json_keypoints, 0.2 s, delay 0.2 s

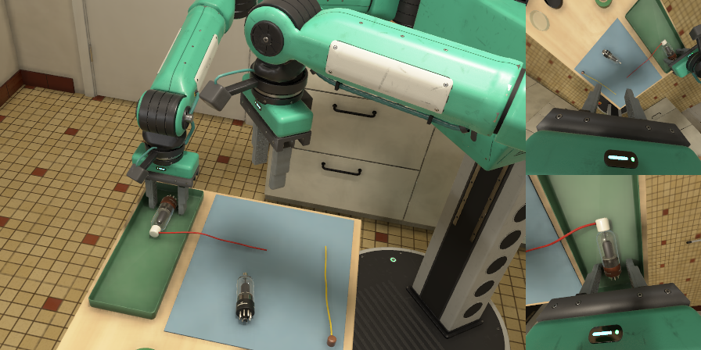R 692 -104 15, -1 0 -100, 79 -61 0, 47. L 621 141 276, -1 0 -100, 0 -100 0, 45. Camera 917 653 755, -38 -67 -64, -90 43 8
{"right": {"points": [692.4, -103.7, 135.2, 664.9, -83.2, 15.3, 718.5, -124.3, 15.0]}, "left": {"points": [622.0, 141.6, 395.8, 621.0, 108.7, 276.0, 621.2, 173.5, 275.7]}}

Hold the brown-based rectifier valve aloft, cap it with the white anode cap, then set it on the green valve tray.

{"right": {"points": [692.9, -103.5, 139.6, 665.1, -83.0, 19.8, 718.7, -124.1, 19.4]}, "left": {"points": [622.0, 141.6, 395.8, 621.0, 108.7, 276.0, 621.3, 173.5, 275.7]}}
